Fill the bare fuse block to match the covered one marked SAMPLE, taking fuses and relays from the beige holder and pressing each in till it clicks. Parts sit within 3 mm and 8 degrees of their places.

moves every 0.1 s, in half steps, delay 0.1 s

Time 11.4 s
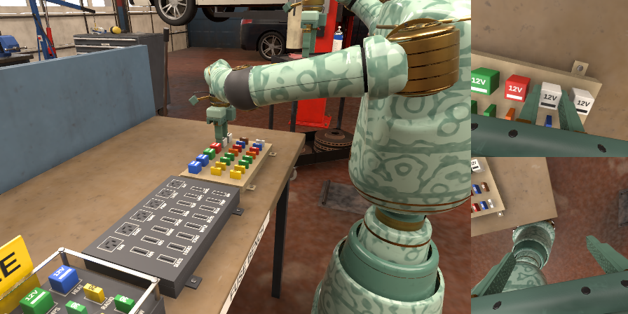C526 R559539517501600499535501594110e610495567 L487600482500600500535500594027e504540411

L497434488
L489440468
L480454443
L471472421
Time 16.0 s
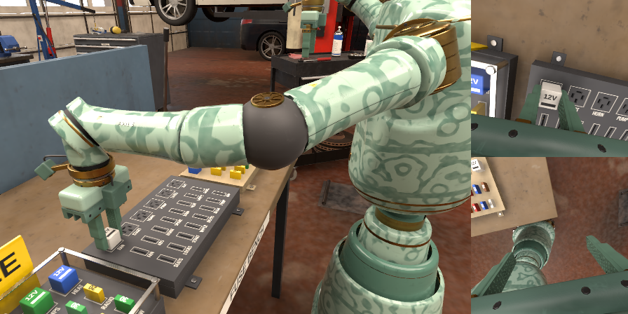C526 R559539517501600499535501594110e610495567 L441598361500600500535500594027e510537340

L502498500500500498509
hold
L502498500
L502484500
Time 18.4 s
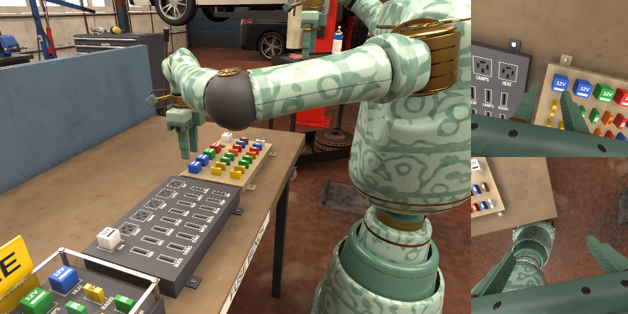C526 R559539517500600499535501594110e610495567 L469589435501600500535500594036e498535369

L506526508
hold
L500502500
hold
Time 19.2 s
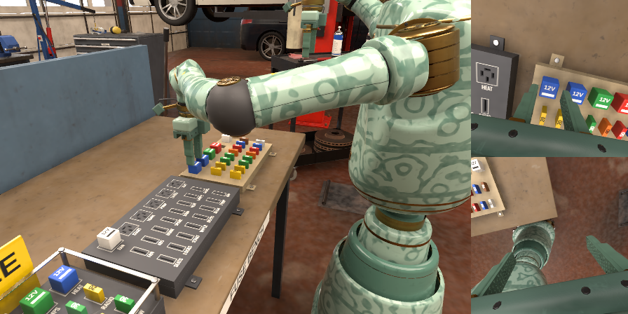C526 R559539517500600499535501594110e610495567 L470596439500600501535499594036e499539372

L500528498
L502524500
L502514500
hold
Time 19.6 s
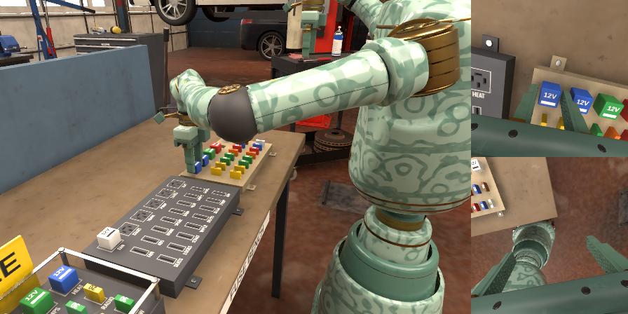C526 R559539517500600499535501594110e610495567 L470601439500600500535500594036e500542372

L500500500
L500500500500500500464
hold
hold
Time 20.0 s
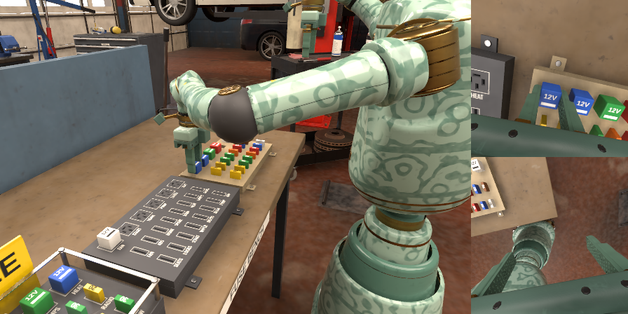C526 R559539517500600499535501594110e610495567 L470601439500600500535500594027e500543372

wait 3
L500482500
L500464498
L500444496
L497434488
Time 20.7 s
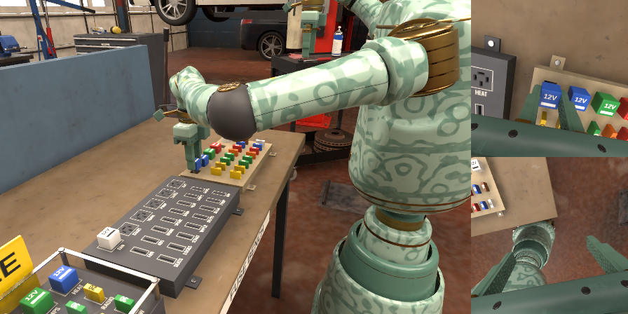C526 R559539517501600499535501594110e610495567 L470598439500600501535499594027e499541372

L487438467
L480454445
L471472421
L466488404
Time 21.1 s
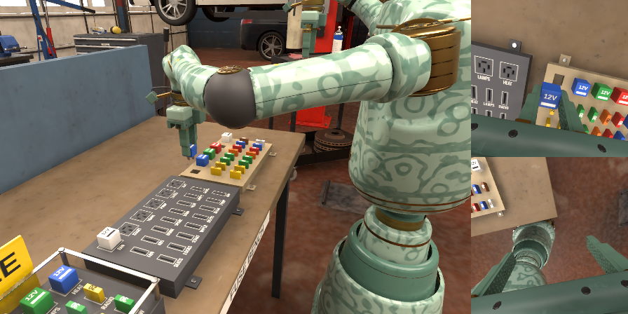C526 R559539517500600499535501594110e610495567 L468587434500600501535499594027e499534366

L462496400
L462498398
L464500398
L464500398
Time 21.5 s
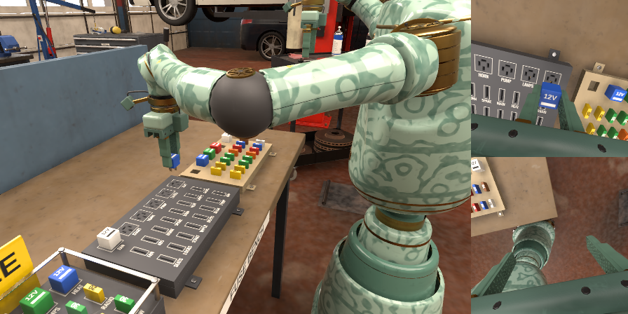C526 R559539517500600499535501594110e610495567 L460584411500600501535499594027e503533353

L462498398498500500500
L462498398
L464504402
L468510411
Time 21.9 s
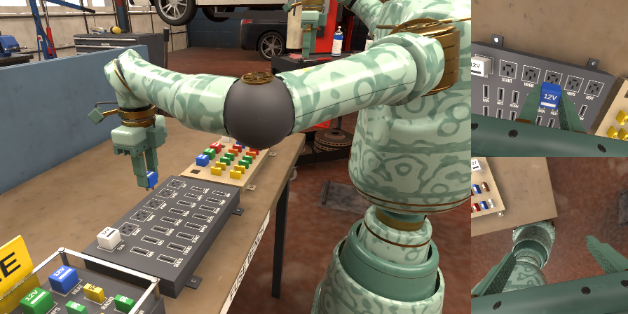C526 R559539517500600499535501594110e610495567 L451584389501600501535499594027e507532343

L473520429
L482532449
L491532472
L497526488
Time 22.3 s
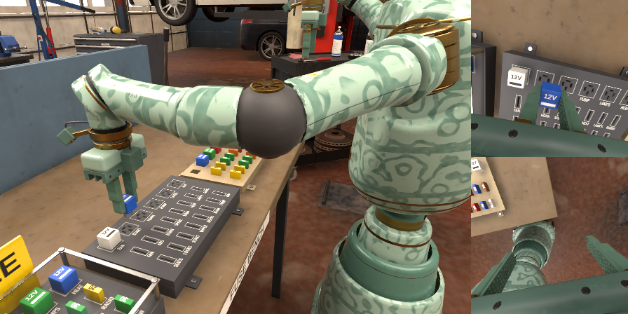C526 R559538517500600499535501594110e610495567 L446588375501600500535499594027e509534340

L500514496
hold
hold
hold
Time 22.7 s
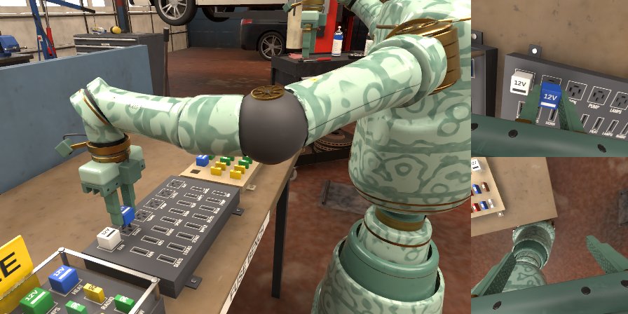C526 R559539517500600499535501594110e610495567 L445592372500600500535500594027e510536340

L500504502
L500512502
L500518502502502500500
L500518500
L502520500500500500500
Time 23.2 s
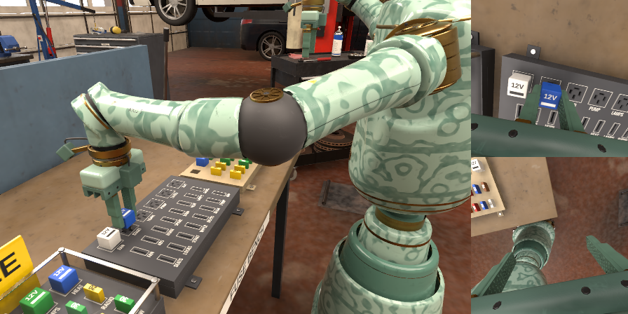C526 R559539517500600499535501594110e610495567 L445595372500600501536499593027e510537340

L502524500
L502524500
L502522500
L500514500
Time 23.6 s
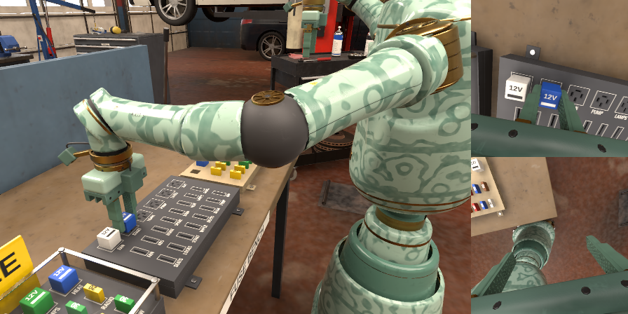C526 R560539517500600499535501594110e610495567 L445597372499600500536500593027e510538340

R498498500 L500504500
L500500500
L500498500
L500496500
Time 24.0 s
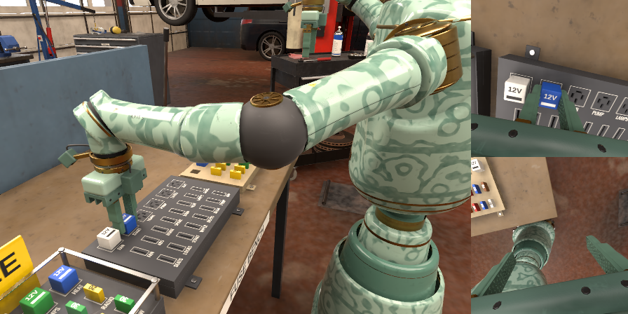C526 R559538517500600499535501594110e610495567 L445597372500600501536499593027e510538340

hold
hold
L500498502500500500510
L500498502500500500509
L502500500
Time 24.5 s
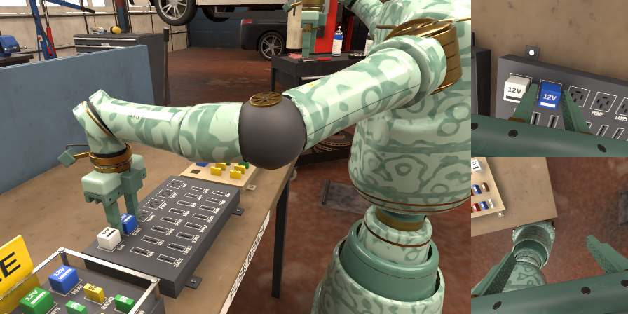C526 R559538517500600499535501594110e610495567 L445597373500600501536499593037e510538341

L502498498
L502484498
L502468500
L504456508
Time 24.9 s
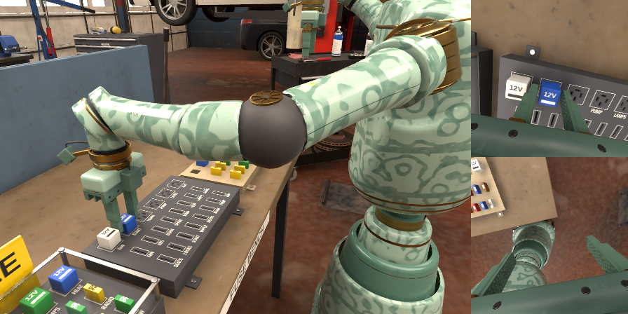C526 R559538517501600499535501594110e610495567 L445595372500600500536499593036e510537340

L507454518
L516462543
L525476567
L532488585
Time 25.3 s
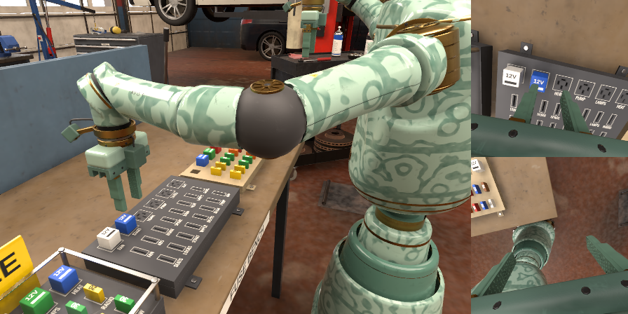C526 R559538517501600499535501594110e610495567 L447587379500600500536500593036e509534340

L536494594
L538498600
L538500600
L538500598
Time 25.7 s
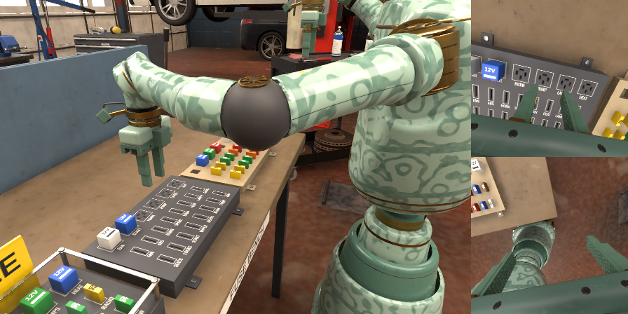C526 R559538517501600499535501594110e610495567 L454586396500600500536500593036e506534346

L538500598
L538498598
L538498598
L538498598
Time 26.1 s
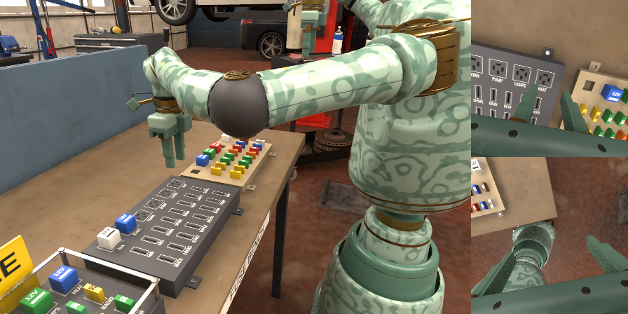C526 R559538517501600499535500594110e610495567 L463586420500600500536500593036e501534357

L538500598
L538498598
L538498598
L538498600
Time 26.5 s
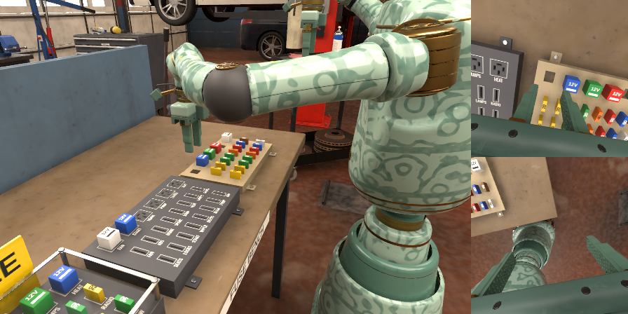C526 R559538517501600499535500594110e610495567 L471586441501600500536500593036e498533372

L538502598
L536508594
L532514585
L527524567
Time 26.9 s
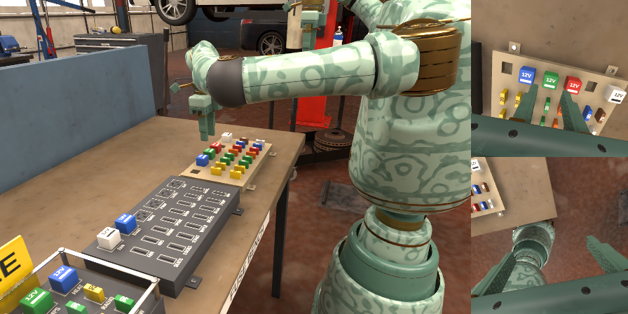C526 R559538517501600499535500594110e610495567 L479587462501600500536500593036e498533390

L520530547
L511530524
L504526508
L500514500
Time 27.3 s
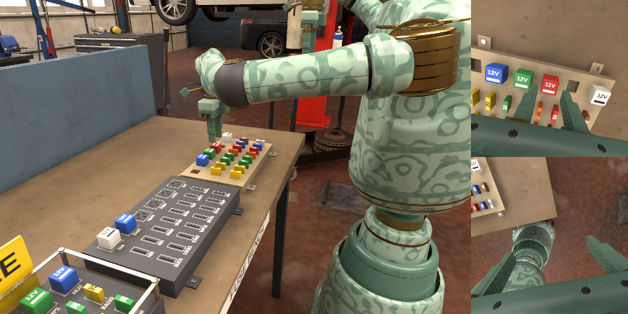C526 R559538517500600499535501594110e610495567 L483593471501600500536500593036e500536401

L502504500
L502500500500500502500
hold
hold
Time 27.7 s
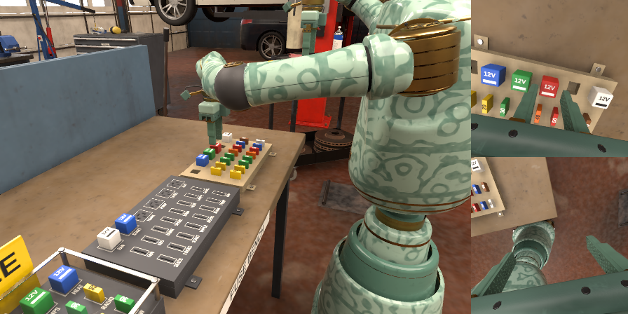C526 R559538517500600499535501594110e610495567 L483594471500600500536500593036e500537401

L500506498
L500514498
L500524498
L500528500
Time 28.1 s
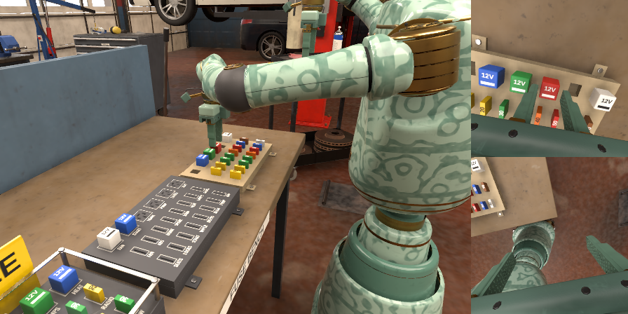C526 R559538517500600499535501594110e610495567 L483597471500600500536500593036e500538401

L500524500
L500514500
hold
hold
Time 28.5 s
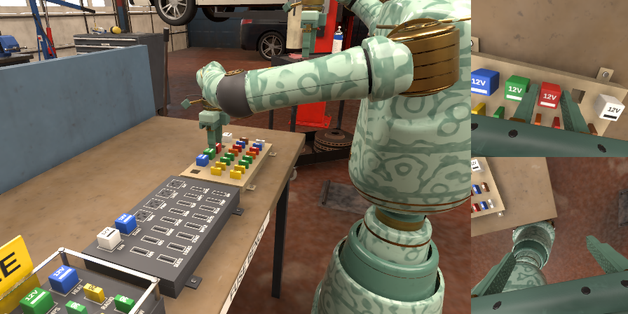C526 R559538517500600499535501594110e610495567 L483601471500600500536500593036e501541401

L502500500500500500464
hold
hold
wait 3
L500482498
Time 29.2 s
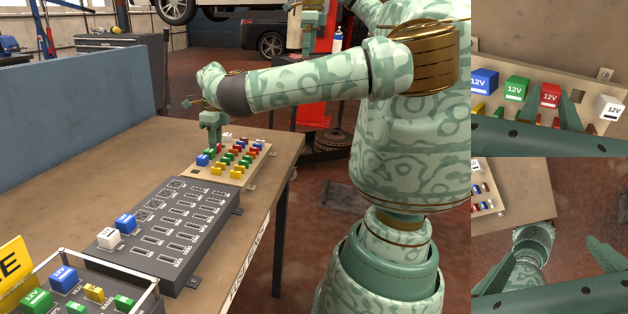C526 R559538517500600499535501594110e610495567 L483601471500600500536500593027e501541401

L500464498
L498444496
L497432488
L489438468
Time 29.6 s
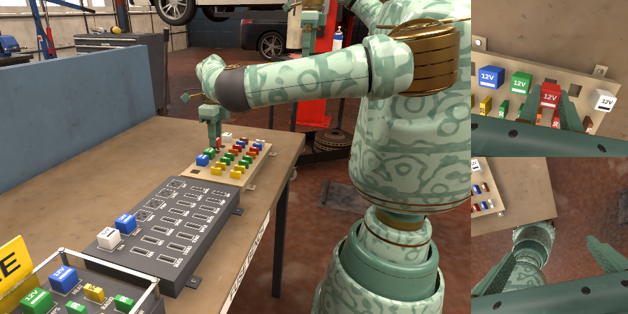C526 R559538517500600499535501594110e610495567 L483595471500600500536500593027e500537400

L480452445
L471472423
L466486406
L462496398e498508412
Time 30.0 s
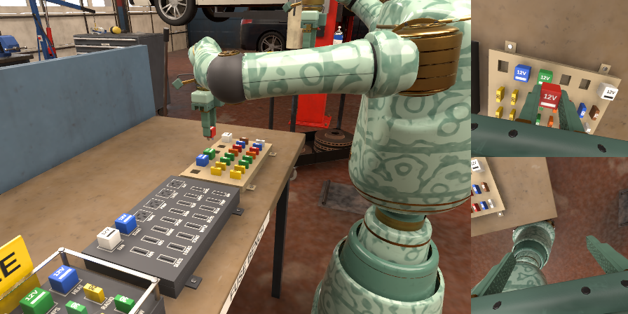C526 R559538517500600499535501594110e610495567 L478584460500600500536500593027e497531390

L462500396
L462502398
L462498398
L462498398
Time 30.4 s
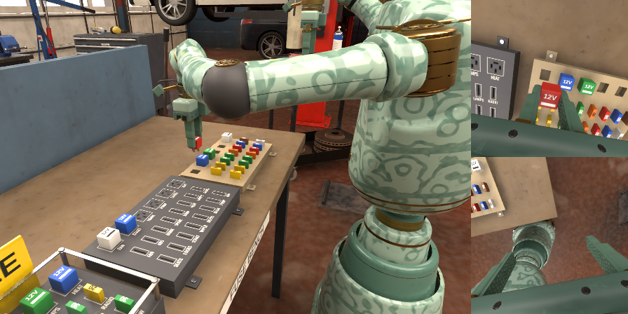C526 R559538517500600499535501594110e610495567 L470584438500600500536500593027e498532371

L462500398
L462502398
L462500398500500500500
L462498398
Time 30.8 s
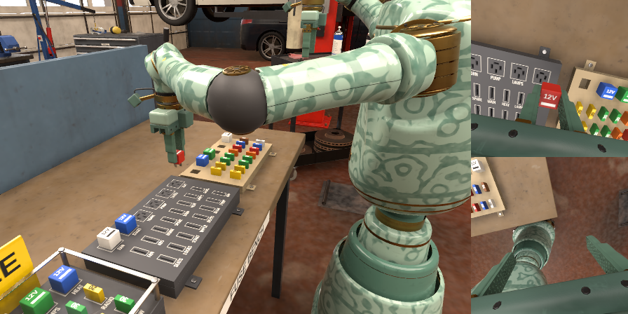C526 R559538517500600499535501594110e610495567 L462584417500600500536500593027e501533356

L464500400
L464502402
L468508409
L475522429
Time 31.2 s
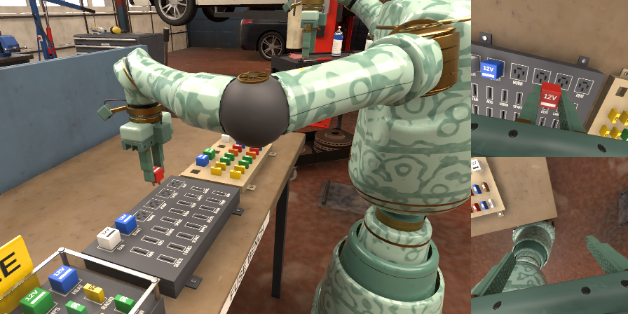C526 R559538517500600499535501594110e610495567 L454584398500600501536499593027e506533345

L482532449
L489532472
L497526488
L500514498
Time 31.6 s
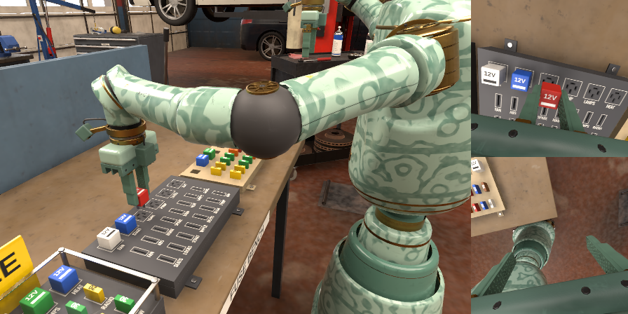C526 R559538517500600499535501594110e610495567 L449590383500600501536499593027e508535342

hold
hold
L502500500
hold
L502506500
